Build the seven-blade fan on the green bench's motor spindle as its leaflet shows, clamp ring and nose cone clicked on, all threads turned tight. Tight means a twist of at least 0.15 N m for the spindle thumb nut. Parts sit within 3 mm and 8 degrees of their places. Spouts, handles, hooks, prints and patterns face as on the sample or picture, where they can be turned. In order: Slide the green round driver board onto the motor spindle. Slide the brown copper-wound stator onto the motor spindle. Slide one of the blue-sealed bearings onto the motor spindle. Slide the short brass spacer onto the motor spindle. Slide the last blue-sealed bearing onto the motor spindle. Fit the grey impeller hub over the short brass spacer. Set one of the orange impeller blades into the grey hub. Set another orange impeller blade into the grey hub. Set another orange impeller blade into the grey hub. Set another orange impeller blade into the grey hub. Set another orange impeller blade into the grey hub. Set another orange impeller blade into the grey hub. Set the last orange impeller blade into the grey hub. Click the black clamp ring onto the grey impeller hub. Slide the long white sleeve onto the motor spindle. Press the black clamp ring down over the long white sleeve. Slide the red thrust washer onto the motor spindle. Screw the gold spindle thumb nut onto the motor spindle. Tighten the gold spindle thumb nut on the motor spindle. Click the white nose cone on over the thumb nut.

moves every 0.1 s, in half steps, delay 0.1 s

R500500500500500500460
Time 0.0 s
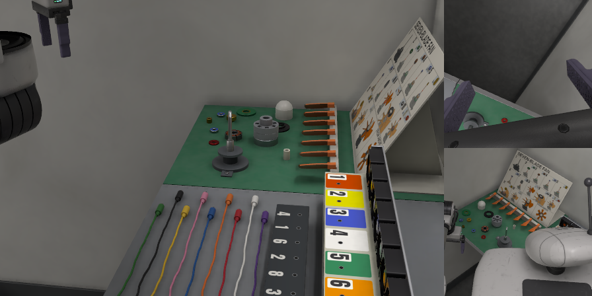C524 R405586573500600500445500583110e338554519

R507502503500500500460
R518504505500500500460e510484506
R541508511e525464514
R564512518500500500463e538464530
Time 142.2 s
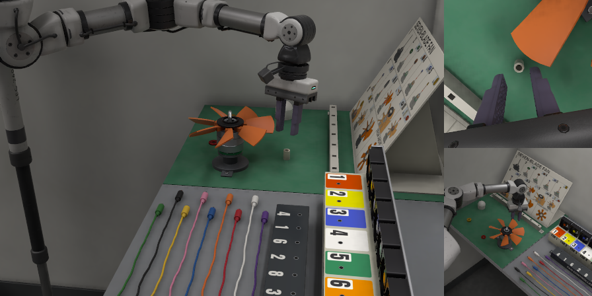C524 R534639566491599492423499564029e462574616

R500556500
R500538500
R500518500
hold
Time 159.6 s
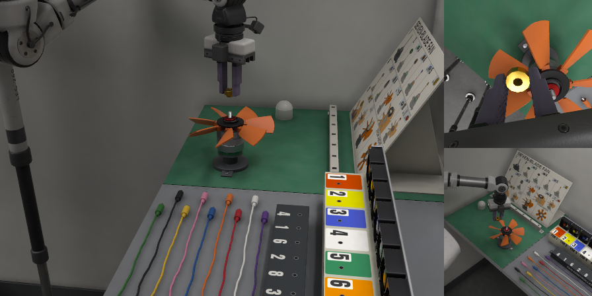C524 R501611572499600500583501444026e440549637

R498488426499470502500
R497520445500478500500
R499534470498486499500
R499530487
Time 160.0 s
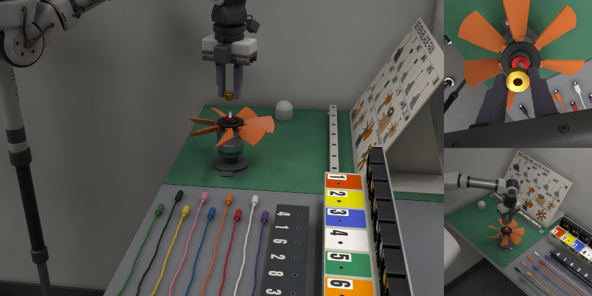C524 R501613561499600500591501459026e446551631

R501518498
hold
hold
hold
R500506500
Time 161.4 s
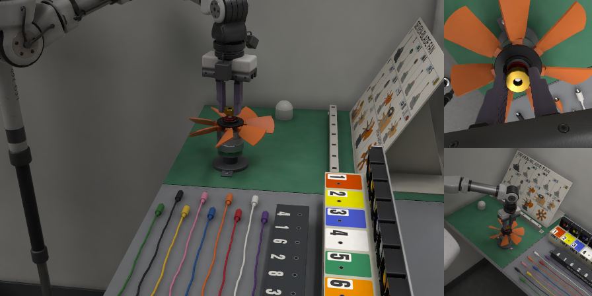C524 R501619560499600500591501459026e447554632

R500506500500588500500
R499506502500610500500
R499506502500612500500
R499506502500614500500
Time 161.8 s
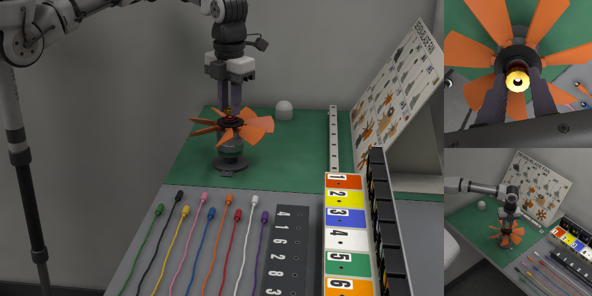C524 R501619560499600500555501417026e448557632

R499506502500614500500e504532506
R499506502499614502500
R499506502499614502500
R501506503500614500500
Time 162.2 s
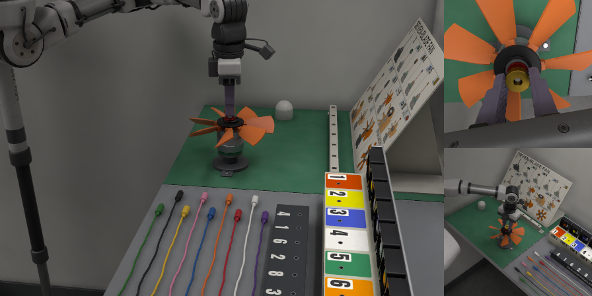C524 R501619561499600500480500402026e449562633

R501506503499612502500
R501506503499612502500
R502506501499614502500
R502506501499614502500
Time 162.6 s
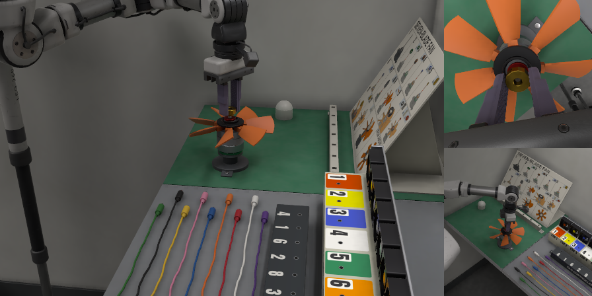C524 R501619561500600500417500444026e449566633

R502506501499614502500
R502508501499614502500
R502508501499614502500
R502508501499612502500
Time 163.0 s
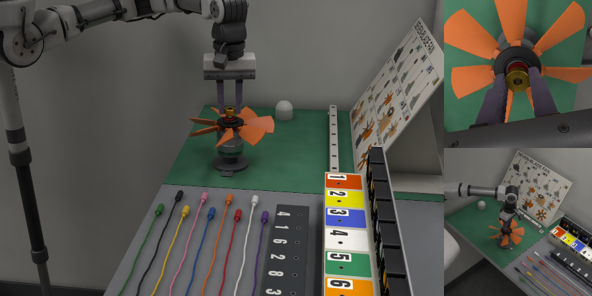C524 R501619561500600500402500520026e450569633

R502506501499612502500
R503508499499614502500
R503508499499614502500
R503508499500614500500
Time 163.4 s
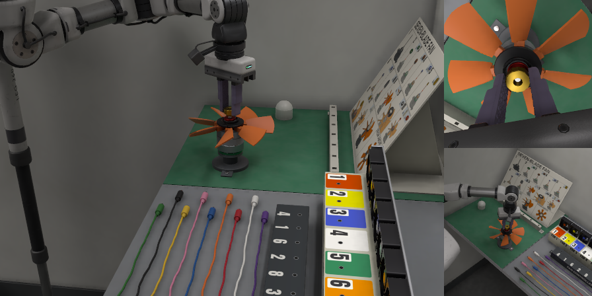C524 R501619561500600500444500583026e450571633

R503506499500614500500e506522496
R501508498500614500500
R501508498500612500500
R501506498500612500500
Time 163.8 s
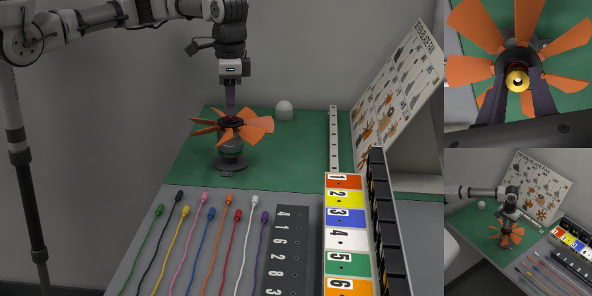C524 R501620560500600500519500598026e451574633

R501506498500606500500
R501506498500570500500
R501506498500530500500
hold
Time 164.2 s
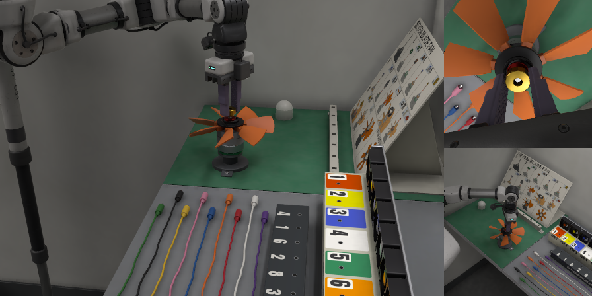C524 R501620560499600500570501571026e451575633

hold
R501508498500502500510
R501508498500502500507
hold
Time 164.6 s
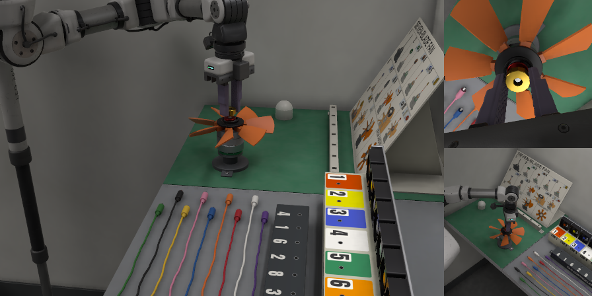C524 R501620560500600500571501570027e451575633

hold
R500500500500498500500
R499496502500484500500
R499496502500470500500
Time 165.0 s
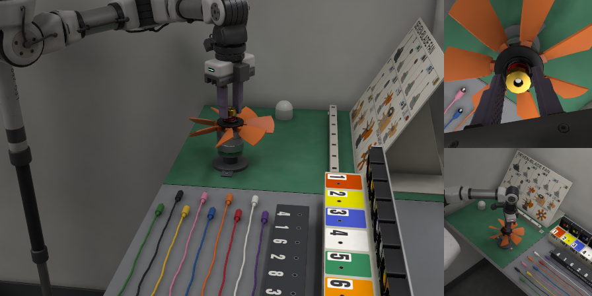C524 R501620560499600500569501573033e451575633

R500496500500462500500
R500498500500462500500
R500498500500462500500
R501498503500456500500
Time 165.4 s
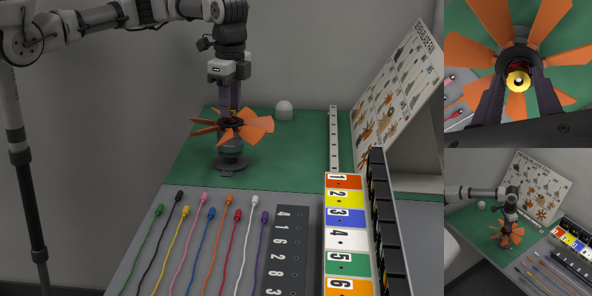C524 R501620560499600500547501588033e451574633

R502498501500430500500
R500498500500402500500
R500500500500386500500
R499500502500382500500e501496498
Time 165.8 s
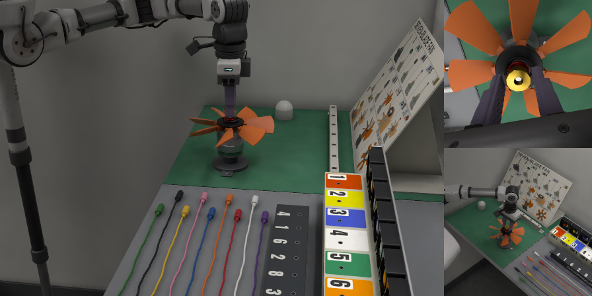C524 R501619560500600500488500599033e450572633

R499500502500382500500
R500500500500382500500
R500500500500382500500
R500500500500382500500
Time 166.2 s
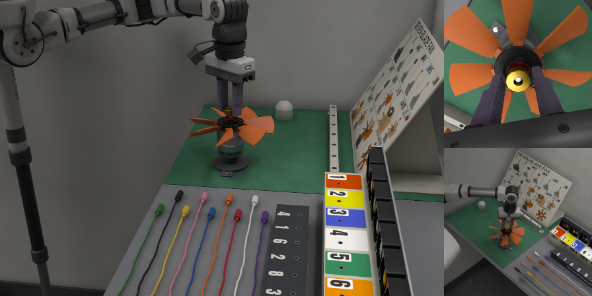C524 R501620560500600500419500559033e450570633

R499500502500384500500
R499500502499384502500
R500500500500382500500
R500500500500382500500
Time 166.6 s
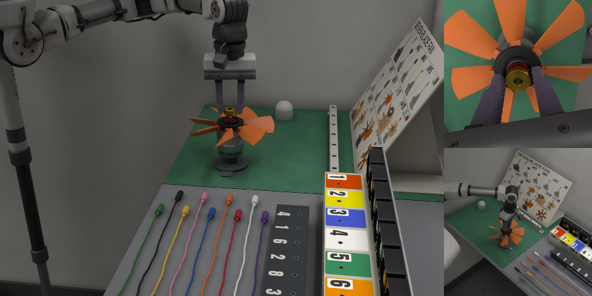C524 R501620561499600500402499481033e449567633

R498500499500382500500
R500500500500382500500
R500500500500382500500
R500500500500382500500
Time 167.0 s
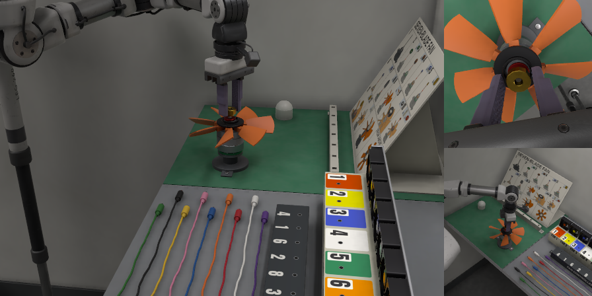C524 R501620561499600500447499415033e449563633

R500500500500382500500e496484499
R498500499500382500500
R500500500502382501500
R501498498502384501500
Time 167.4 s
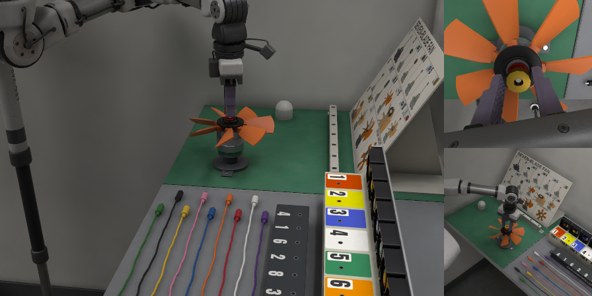C524 R501620561499600500527500404033e448559633

R501500498500384500500
R500500500500382500500
R500500500500382500500e495478496
R500500500500382500500
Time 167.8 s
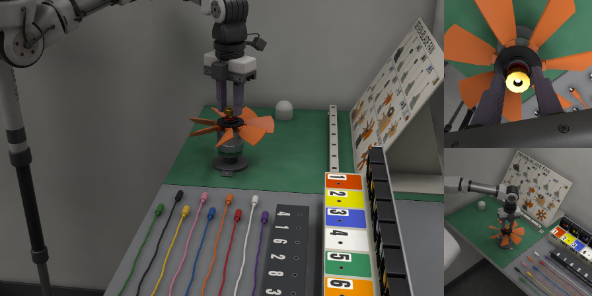C524 R501620561499600500589501454033e447553632

R501500498500382500500
R500500500500390500500
R500500500500428500500
R500500500500470500500
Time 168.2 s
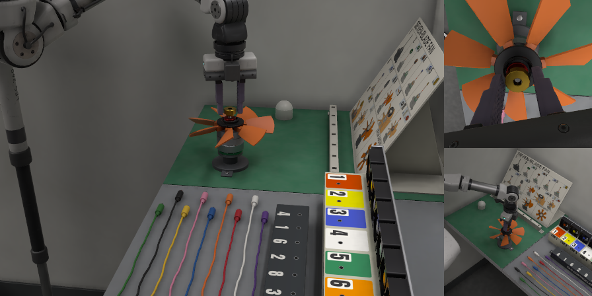C524 R501620560499600500597501523033e446548630

hold
hold
R500500500500500500467
hold
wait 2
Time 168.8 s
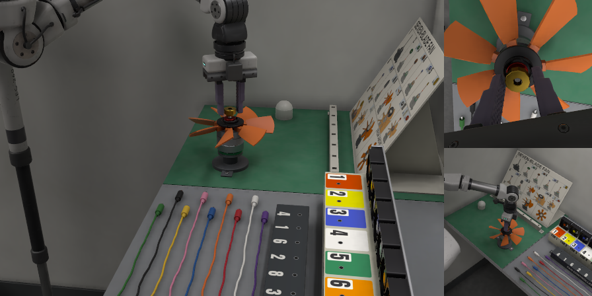C524 R501620560499600500597501525032e446548630

hold
hold
R500500500500508500500
R500500500500546500500
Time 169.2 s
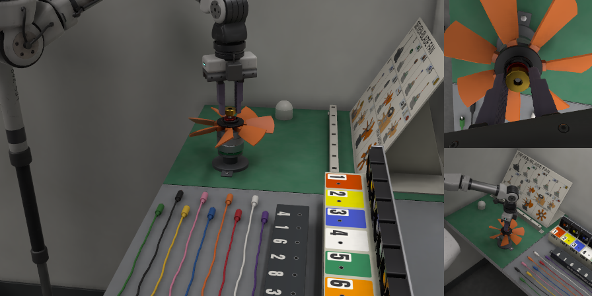C524 R501620560499600500597501524026e446548630

R500500500500588500500
R500500500500612500500e507534509
R500500500500616500500
R500500500500618500500
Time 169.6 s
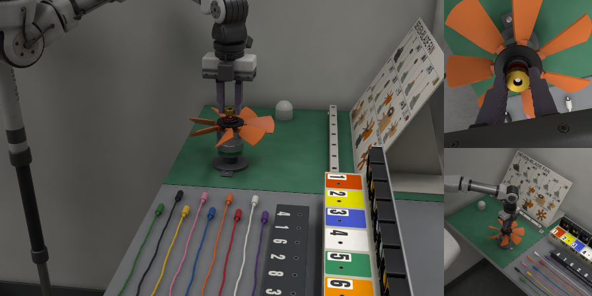C524 R501620560499600500590501457026e447554632

R499500502500618500500
R499500502500618500500
R501500503500616500500
R502500501500616500500
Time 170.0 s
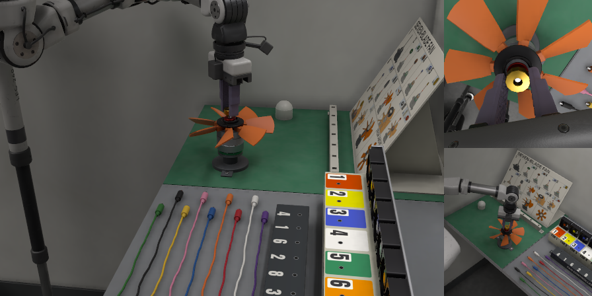C524 R501620560499600500529500404026e448559633

R502500501500618500500
R502500501498618499500
R502500501498618499500
R502500501500616500500e506528500
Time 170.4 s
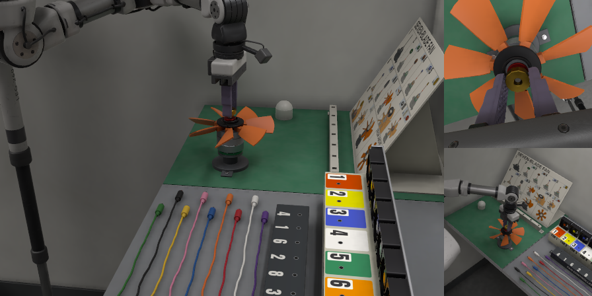C524 R501620561499600500450500413026e449563633

R502500501500616500500
R502500501499618502500
R502500501499618502500
R502500501499618502500
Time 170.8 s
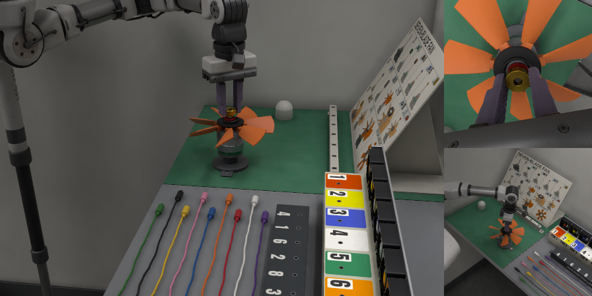C524 R501620561499600500403500477026e450567633

R502500501499618502500
R503500499499618502500
R503500499499616502500
R501500498499616502500
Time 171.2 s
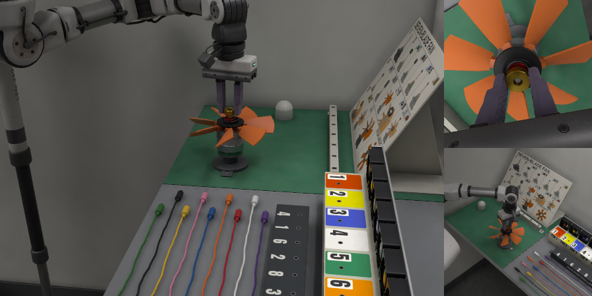C524 R501620561500600500417500556026e450570633

R501500498499618502500
R501500498499618502500
R501500498499618502500
R501500498499618502500
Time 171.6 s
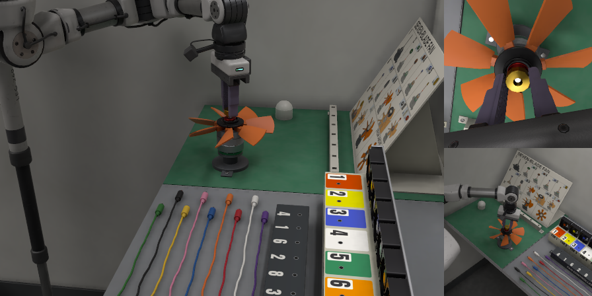C524 R501620560500600500484500599026e450572633

R501500498500618500500
R500500500500616500500
R500500500500610500500
R500500500500572500500
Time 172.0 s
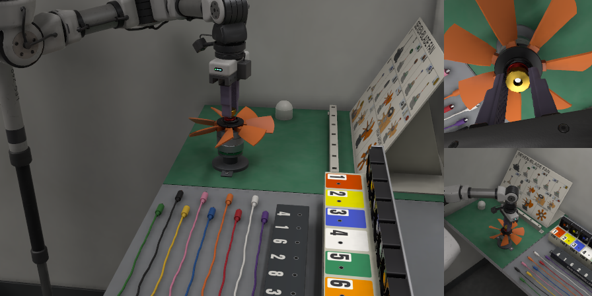C524 R501620560499600500560501580026e451574633

R500500500500530500500
hold
hold
R500500500500500500510
R500500500500500500507
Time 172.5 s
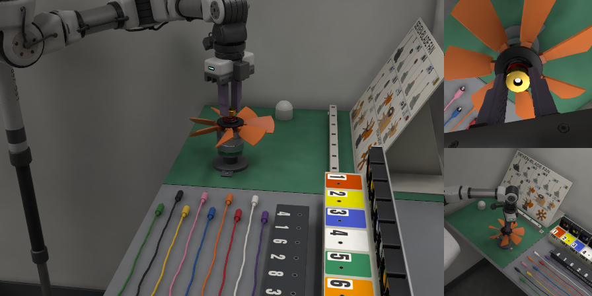C524 R501620560499600500570501571026e451574633

hold
hold
R500500500500492500500
R500500500500454500500e500504500
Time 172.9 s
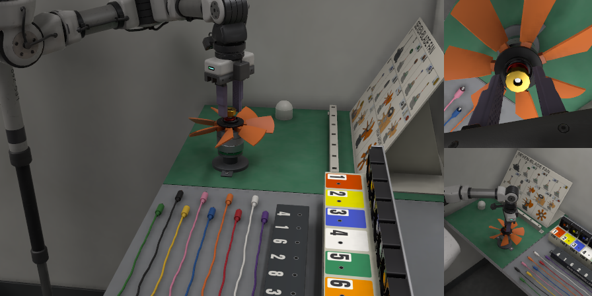C524 R501620560499600500569501573033e451574633

R500500500500412500500
R500500500500388500500
R502500501500384500500
R500500500500382500500
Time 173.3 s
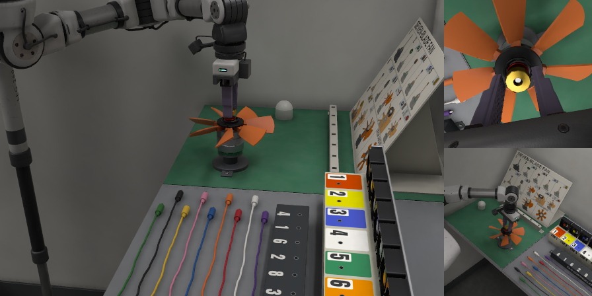C524 R501620560500600500507500600033e450573633

R500500500499382502500
R499500502499382502500
R499500502500382500500e501492498
R500500500502382501500
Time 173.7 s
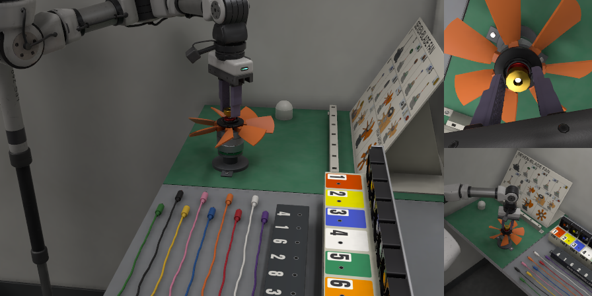C524 R501620561499600500431500573033e450571633

R500500500500382500500
R500500500500382500500
R499500502500382500500
R500500500500384500500
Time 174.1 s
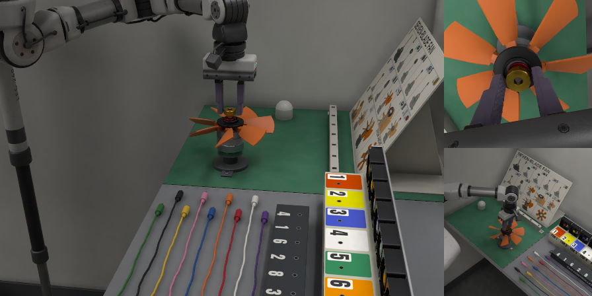C524 R501620561499600500400499499033e450568633

R500500500500382500500
R498500499500382500500e498488499
R498500499500382500500
R500500500500384500500
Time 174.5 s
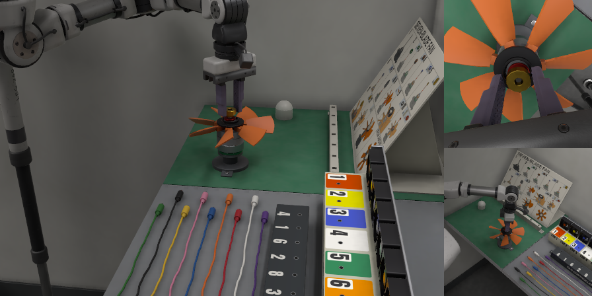C524 R501620561499600500433499426033e449565634

R500500500502382501500
R500500500502382501500
R501500498500382500500
R500500500500382500500
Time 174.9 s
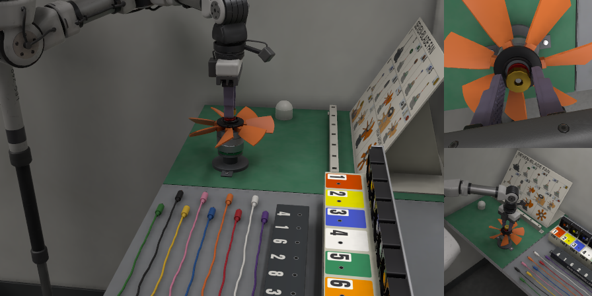C524 R501620561499600500508500400033e448560633

R500498500500382500500e496482499
R500500500500384500500
R500500500500384500500
R500500500502382501500
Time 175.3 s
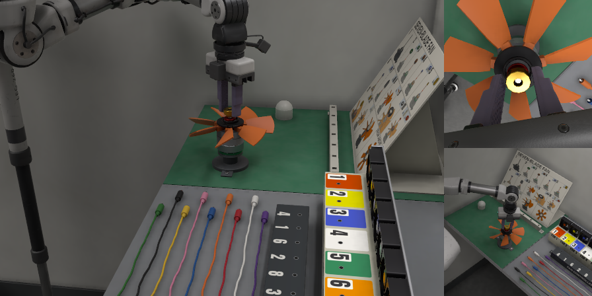C524 R501620561499600499578501438033e448556632

R500498500502382501500
R501500498500382500500
R501500498501390498500e496478494
R500500500500428500500
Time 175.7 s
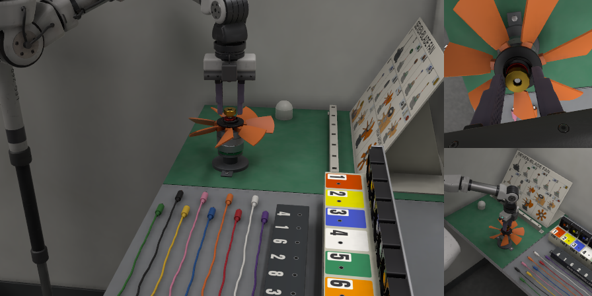C524 R501620560499600500599501514033e447550631

R500500500500470500500
hold
R500500500
hold
R500500500500500500467
R500500500
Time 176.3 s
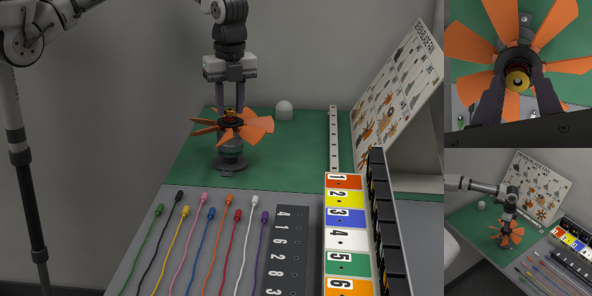C524 R501620561499600500596501527033e447550631

hold
hold
hold
hold
R500500500500526500500
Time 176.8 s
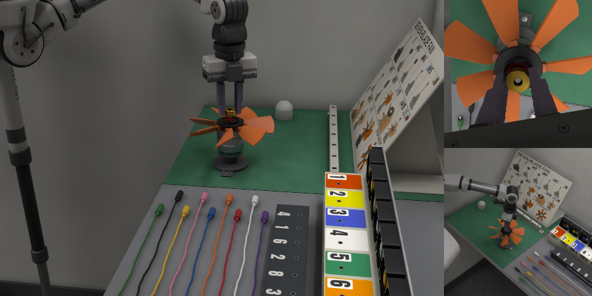C524 R501620561499600500596501527026e447550631

R500500500500570500500
R500500500500604500500
R500500500500616500500
R500500500500616500500
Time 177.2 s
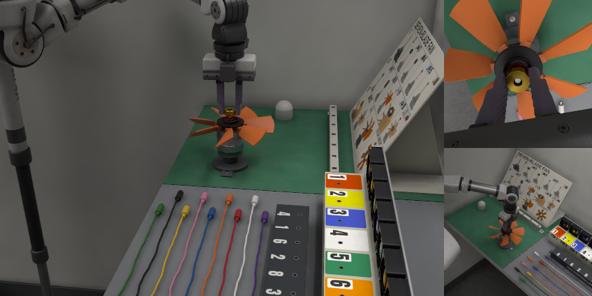C524 R501620560499600500594501467026e447554632

R500500500500618500500
R500500500500618500500
R500500500500618500500
R500500500499618502500e504530506
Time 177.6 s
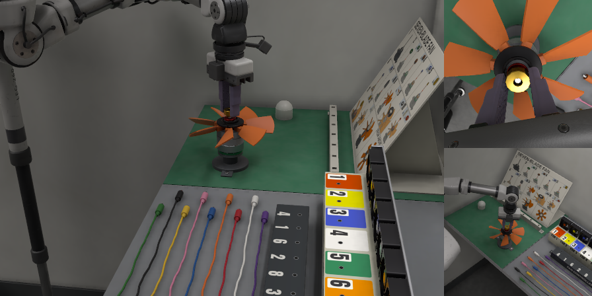C524 R501620560499600500540500408026e448558633

R500500500499618502500
R499500502499618502500
R499500502499618502500
R500500500499618502500
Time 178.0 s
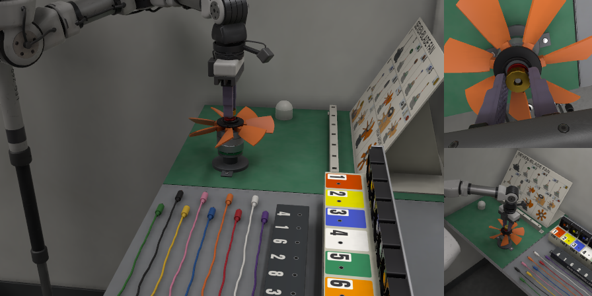C524 R501620561499600500460500408026e449563633

R500500500499618502500
R502500501499618502500
R502500501499618502500
R502500501499618502500
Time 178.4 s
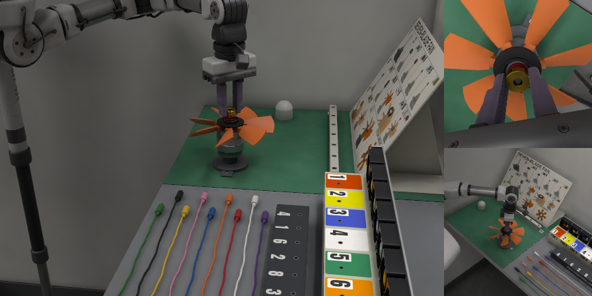C524 R501620561500600500406500467026e449567633

R502500501499618502500
R502500501499618502500
R502500501499618502500
R502500501499618502500
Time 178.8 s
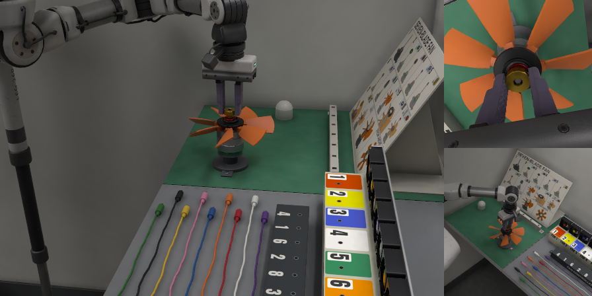C524 R501620560500600500412500547026e450570634

R502500501500616500500e506522496
R503500499500616500500
R503500499500618500500
R503500499500618500500
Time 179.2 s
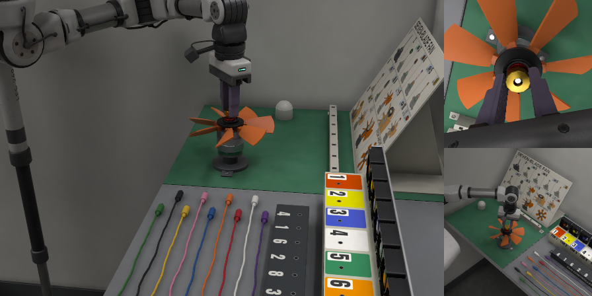C524 R501620560499600500474500597026e450573633

R503500499500618500500
R501500498500618500500
R501500498500618500500
R501500498500594500500
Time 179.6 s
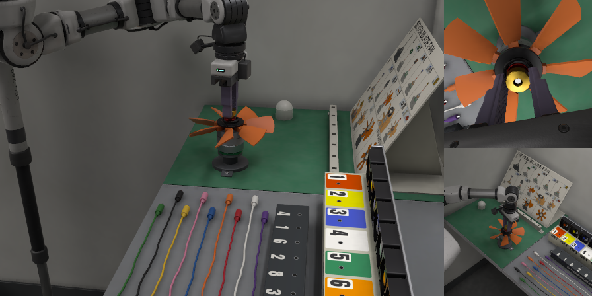C524 R501620560499600500553501585026e451575633

R501500498500550500500
hold
hold
hold
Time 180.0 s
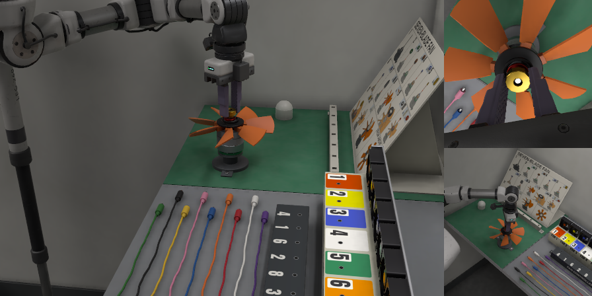C524 R501620560499600500571501571026e451575633

R501500498500500500510
R501500498500500500507
hold
hold
R500500500500474500500
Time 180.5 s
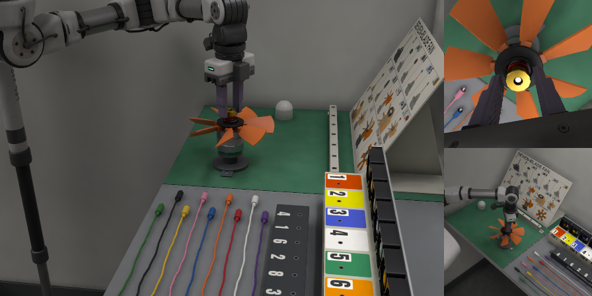C524 R501620560499600500571501571033e451575633

R499500502500430500500
R499500502500396500500
R502500501500384500500
R502500501500384500500e500498500
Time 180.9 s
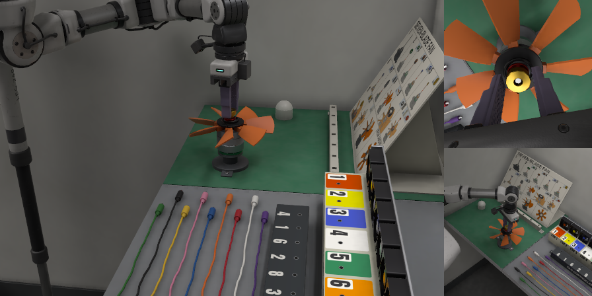C524 R501620560499600500518500598033e450573633

R500500500500382500500
R500502500500382500500
R500500500500382500500
R499500502500382500500
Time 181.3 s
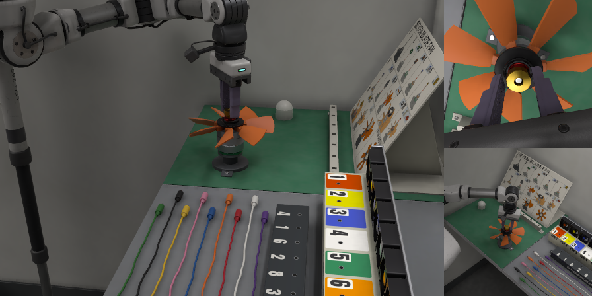C524 R501620560500600500440500580033e450572633

R499500502500382500500
R500500500500382500500
R500500500500382500500
R500500500500382500500
